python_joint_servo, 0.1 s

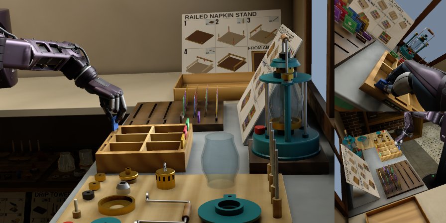R joints 112 82 -126 140 39 -72 89, 408 -283 903, 9 1 -100, 94 -32 8, 1, tips 12 31 105, 20 44 106, 5 46 105, -9 35 48, -18 35 43. Torso joints 607. Base. Camera 402 -1701 1263, 10 97 -24, 99 -12 -6
arm.servo_j([1.959, 1.426, -2.199, 2.444, 0.674, -1.250, 1.556])
arm.gripper.move(0.001)
arm.move_thumb(0.012, 0.031, 0.105)
arm.move_index(0.020, 0.044, 0.106)
arm.move_middle(0.005, 0.046, 0.105)
arm.move_ring(-0.009, 0.035, 0.048)
arm.move_little(-0.018, 0.035, 0.043)
torso.move(0.607)
base.move(0.000, 0.000, 0.000)

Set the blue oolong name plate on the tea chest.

arm.servo_j([1.948, 1.417, -2.203, 2.437, 0.662, -1.244, 1.566])
arm.gripper.move(0.000)
arm.move_thumb(0.014, 0.040, 0.102)
arm.move_index(0.018, 0.038, 0.104)
arm.move_middle(0.005, 0.043, 0.103)
